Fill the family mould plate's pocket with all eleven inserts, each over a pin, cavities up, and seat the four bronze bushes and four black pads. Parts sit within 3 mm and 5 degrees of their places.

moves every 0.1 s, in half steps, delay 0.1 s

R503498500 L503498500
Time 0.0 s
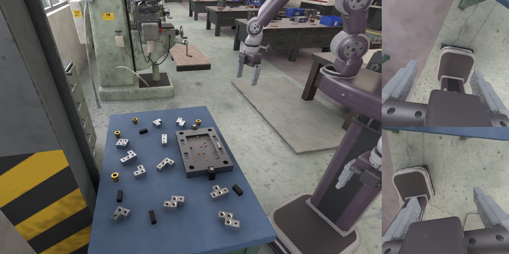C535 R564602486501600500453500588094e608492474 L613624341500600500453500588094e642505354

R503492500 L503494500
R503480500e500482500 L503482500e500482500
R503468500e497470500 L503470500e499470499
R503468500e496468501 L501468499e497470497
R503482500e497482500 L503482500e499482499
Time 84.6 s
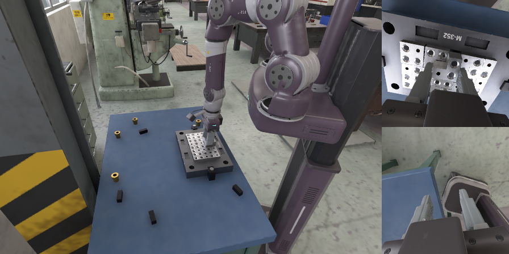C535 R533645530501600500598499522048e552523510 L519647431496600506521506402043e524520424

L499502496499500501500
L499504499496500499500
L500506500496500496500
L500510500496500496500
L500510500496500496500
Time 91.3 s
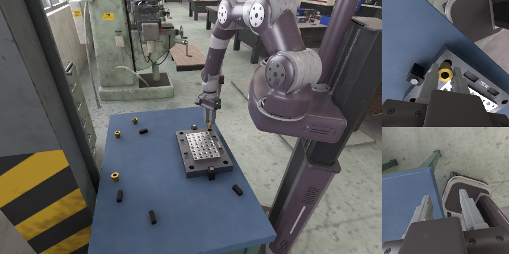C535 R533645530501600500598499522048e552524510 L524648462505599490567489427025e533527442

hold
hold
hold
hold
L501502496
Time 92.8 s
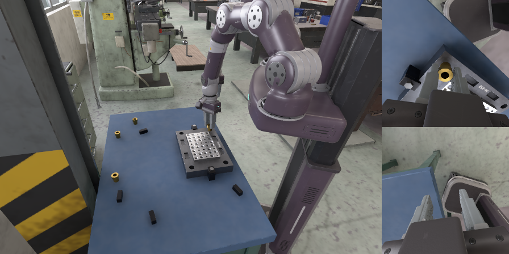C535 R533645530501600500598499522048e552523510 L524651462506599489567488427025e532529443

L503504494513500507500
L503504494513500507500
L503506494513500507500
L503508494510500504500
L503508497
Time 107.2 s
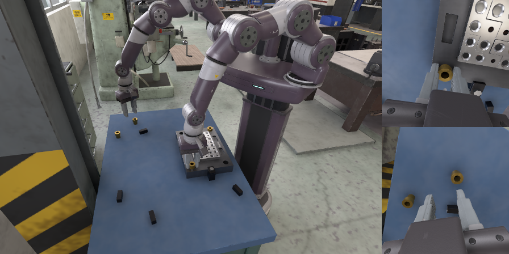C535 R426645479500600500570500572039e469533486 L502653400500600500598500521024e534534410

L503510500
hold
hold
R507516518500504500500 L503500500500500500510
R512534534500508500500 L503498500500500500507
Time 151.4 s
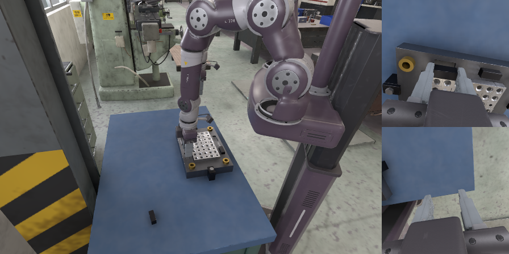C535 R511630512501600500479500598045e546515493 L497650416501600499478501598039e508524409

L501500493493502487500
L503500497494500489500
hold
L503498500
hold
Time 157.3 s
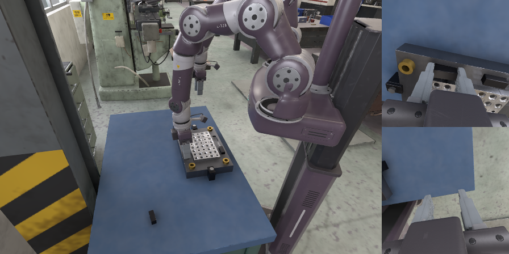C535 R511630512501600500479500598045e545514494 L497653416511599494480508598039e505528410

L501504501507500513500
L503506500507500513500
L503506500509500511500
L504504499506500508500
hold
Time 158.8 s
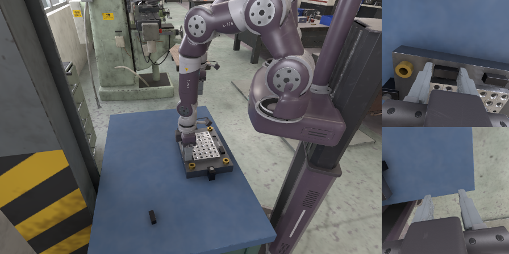C535 R511630512501600500479500598045e545514494 L497652415501600501479499598045e508526408

Re499500501 L488460463499498501500e497462469
L478470434500494500500
L468484401500490500500
L459494379500488500500
L455500369499488499500
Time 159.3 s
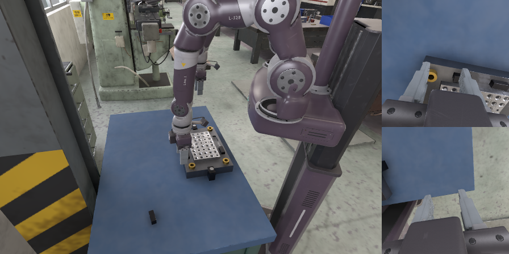C535 R511630512500600500479500598045e544514494 L490646397500600501473499596053e505521392

L456500368497488500500
L457500366497486500500
L459502368497486500500
L459518370497488500500
L460534380497490500500
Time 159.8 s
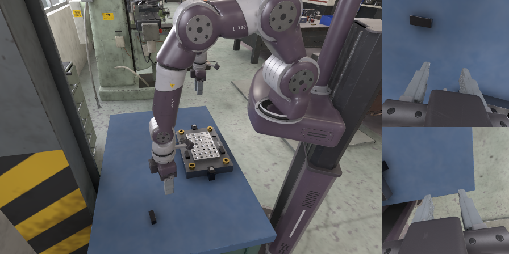C535 R511630512500600500479500598045e544514494 L478648363501600502462499593053e501524366

L471542407497492500500
L479540438496494501500
L491524469
hold
hold
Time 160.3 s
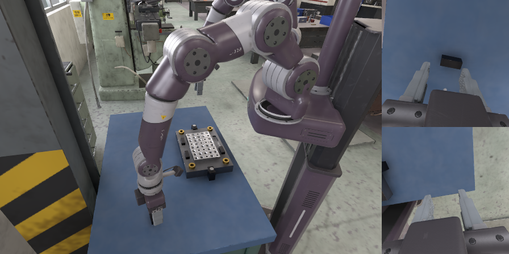C535 R511630511501600500479500598045e544514494 L473656349501600501458500591053e499534357

hold
hold
hold
L494502503500502500500
L487502507500504500500
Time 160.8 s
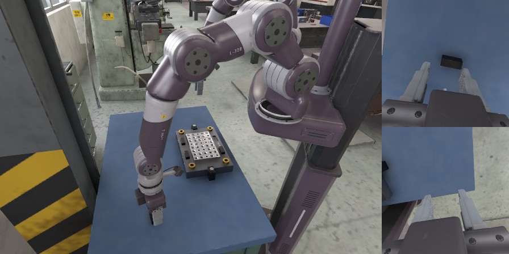C535 R511630512501600500479500598045e544514494 L472656349500600500459500591053e498534357

L486502509500504500500
L487502504501504501500
L494512503
L500522500
L501524501
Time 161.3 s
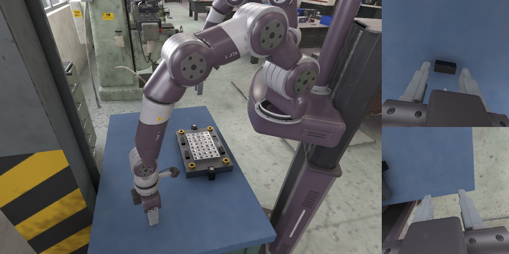C535 R511630512501600500479500598045e544514494 L470659350500600501461499592053e497538358

L501520501
L501512501499500501500
L503502500499500501460
L503498500500500500460
L503496500500500500460
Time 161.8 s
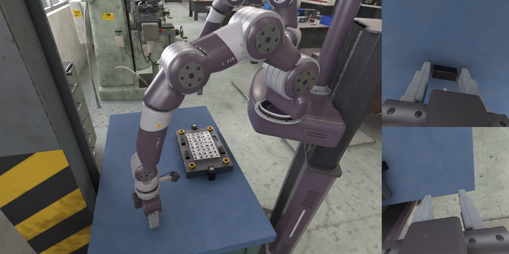C535 R511630512501600500479500598045e544514494 L470662351500600501461499592039e496540358

L503496500500500500490
L501496501500500500490
L501496501500500500490
L503494503
L510474513
L519450529500502500500
L539422563500504500500
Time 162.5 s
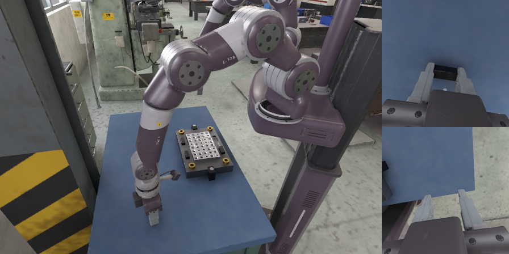C535 R511630511501600500479500598045e544514494 L471659352500600501461500592039e497535360

L559410597500506500500
L574430616501506499500
L578462624501506496500
L578486624501506496500
L575496624503508497500
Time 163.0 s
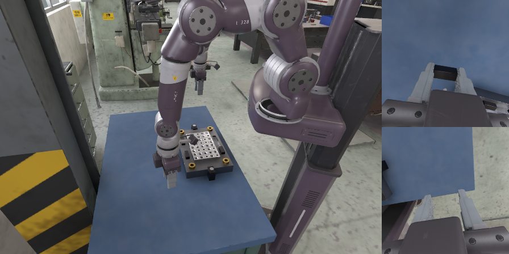C535 R511630512501600500479500598045e544514494 L487643379500600499466501594039e505517381

L578500624503508497500
L578498624500506497500
L576496622499506496500
L575496624499506496500
L574494625499506496500
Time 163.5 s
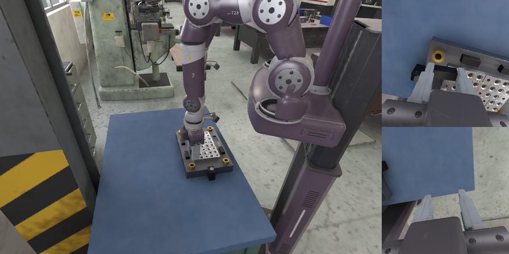C535 R511630512501600500479500598045e544514494 L507643410502600498472502596039e512516412

L572494624499506496500
L569504624497508497500
L565514619499506499500
L552528593499504499500
L533532563
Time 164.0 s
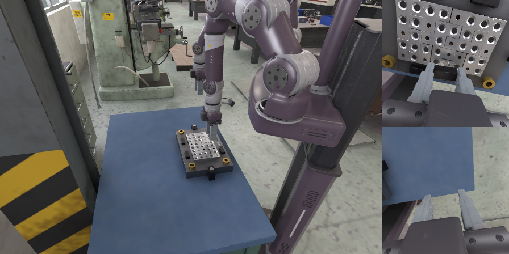C535 R511630512501600500479500598045e544514494 L526646440503600494477506597039e527520442

L515522534501502499500
hold
hold
L500498500
hold
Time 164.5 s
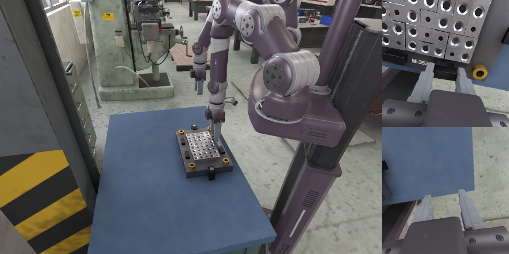C535 R511630512501600500479500598045e544514494 L529650446504600494478506597039e529523444

L503500497
L501502496501500501500
L503504491
L504504490504502501500
L504506490
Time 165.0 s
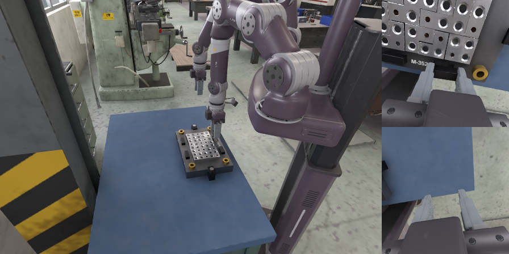C535 R511630512501600500479500598045e544514494 L529651446503600495478506597039e530524442

L503508491
L501508496
L501508499
L501506499
L500504497
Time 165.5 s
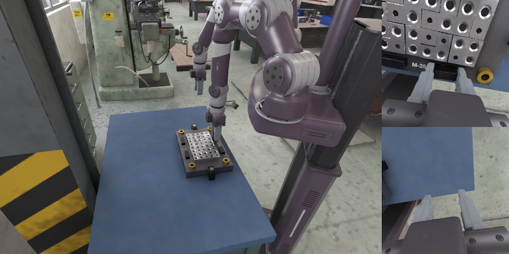C535 R511630512501600500479500598045e544514494 L529653445503600496479504598039e530526441

L497504497
hold
L497502500
L497502503
L499504504
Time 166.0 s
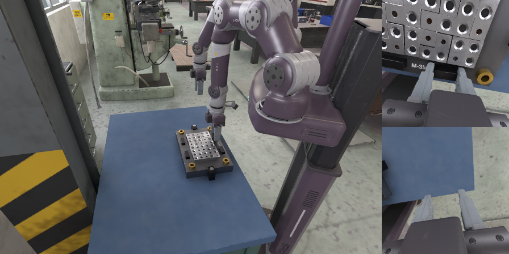C535 R511630512500600500479500598045e544514494 L529653445503600495479505598039e530526442

hold
L499506504506500503500
L500510503507500504500
L500506500507500504500
L501506499506500503500
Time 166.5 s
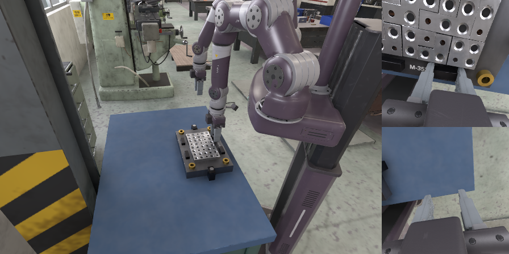C535 R511630512501600500479500598045e544514494 L529655445501600498479502598039e532528438

L501506499504500501500
hold
hold
hold
L500504500500500500510
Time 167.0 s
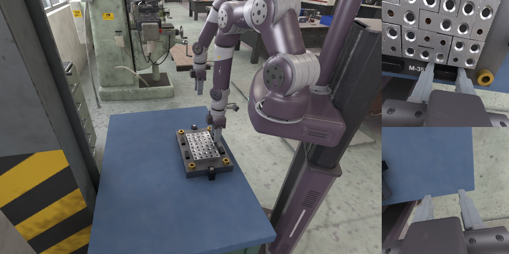C535 R511630512501600500479500598045e544514494 L529655445500600500479500598039e533528436

L500504500501500499506
L500500500
L500494497501500501500
L500480497501498501500
L499462496501496501515
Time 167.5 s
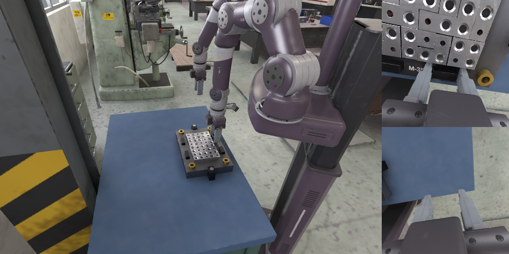C535 R511630512501600500479500598045e544514494 L529654445500600500478500598045e533527435

L498436490500490500500
L497416483500484500500
L493406479500476500500
L491408475499472499500
L494426477499476499500
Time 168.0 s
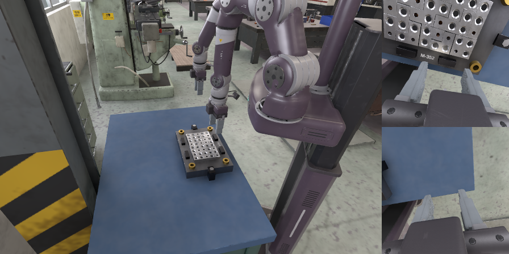C535 R511630512501600500479500598045e544514494 L527635442500600501465499594060e532506431

L497444483497484500500
L498454487497488500500
L498456487499490499500e498460490
Re501504499 L498458487500490500500e505464480
L498462487499492501500
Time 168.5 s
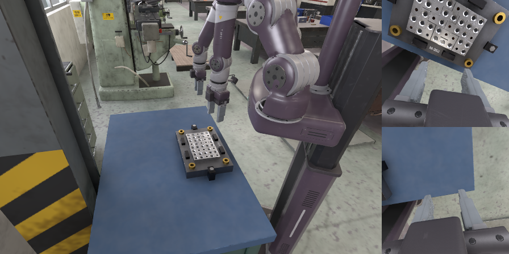C535 R511630512501600500479500598045e544514494 L526620439500600501453499588060e532493427

L501476490
hold
hold
L500500500500498500500
hold
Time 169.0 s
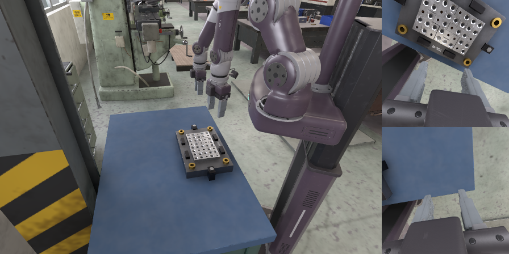C535 R511630512501600500479500598045e545514494 L526616438500600500450500587060e533490425

L501498496500500500500
hold
hold
hold
hold
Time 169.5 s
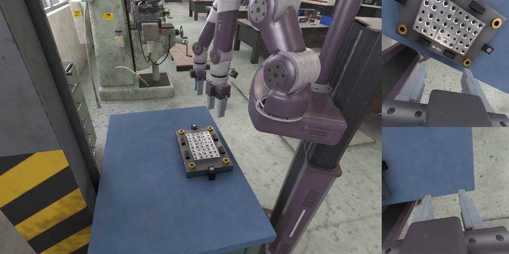C535 R511630512501600500479500598045e545514494 L526616438500600500450500587060e533490425

hold
hold
hold
hold
hold
